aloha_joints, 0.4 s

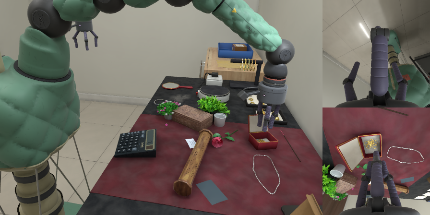R joints 81 51 3 52 -4 54 -36, 140 -846 88, 0 -1 -100, -68 -74 1, 26. L joints -20 41 10 88 -25 50 38, 544 -2 234, 0 0 -100, 0 -100 0, 102. Torso joints 267. Camera -617 -648 477, 89 19 -42, 21 -98 0
[-0.351, 0.719, 0.183, 1.541, -0.434, 0.871, 0.661, 1.00, 1.407, 0.882, 0.056, 0.915, -0.069, 0.934, -0.634, 0.26, 0.267]

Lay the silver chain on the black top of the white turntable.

[-0.351, 0.719, 0.183, 1.541, -0.434, 0.871, 0.661, 1.00, 1.548, 0.709, 0.139, 1.122, -0.005, 0.816, -0.587, 0.31, 0.267]
